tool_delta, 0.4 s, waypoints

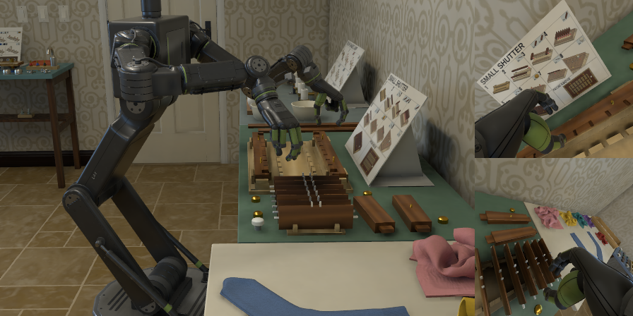R 113 433 1415, 0 100 0, 57 0 -82, 32, tips 15 24 124, 24 70 125, 6 70 125, -10 40 67, -21 39 59. L 283 452 1813, -4 100 0, -100 -4 -1, 47, tips 15 -16 125, 24 -78 125, 6 -78 126, -10 -40 66, -21 -39 60. Base. Camera 588, -1 30 95, 100 2 0

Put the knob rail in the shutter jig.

R500500500500500500501t500500500i500500500m500501501r500500500l500500501 L500500495504500500501t500500500i500500500m500500500r500500500l500500500 B499500500
